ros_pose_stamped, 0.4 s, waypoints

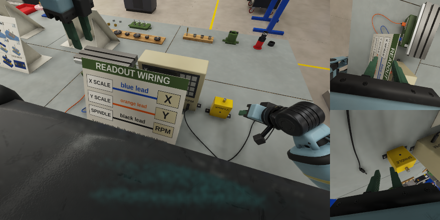R 484 -195 109, 56 24 -79, -6 97 25, 28. L 396 374 368, 1 16 -99, 100 0 1, 40. Base. Head 17 54. Camera 80 22 574, 57 18 -80, 30 -95 0
right_pose: {position: {x: 0.4839, y: -0.1947, z: 0.1095}, orientation: {x: 0.009, y: 0.947, z: 0.130, w: 0.295}}
right_gripper: {position: 0.0277}
left_pose: {position: {x: 0.3960, y: 0.3740, z: 0.3677}, orientation: {x: -0.706, y: -0.704, z: -0.058, w: 0.053}}
left_gripper: {position: 0.0399}
base: {forward: 0.0000, left: 0.0000, turn_left: 0.000}
head: {pan: 0.305, tilt: 0.934}

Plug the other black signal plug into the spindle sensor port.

right_pose: {position: {x: 0.5282, y: -0.2864, z: 0.0767}, orientation: {x: -0.035, y: 0.953, z: 0.015, w: 0.302}}
left_pose: {position: {x: 0.3961, y: 0.3740, z: 0.3677}, orientation: {x: -0.706, y: -0.704, z: -0.058, w: 0.053}}
base: {forward: -0.0001, left: -0.0001, turn_left: 0.000}
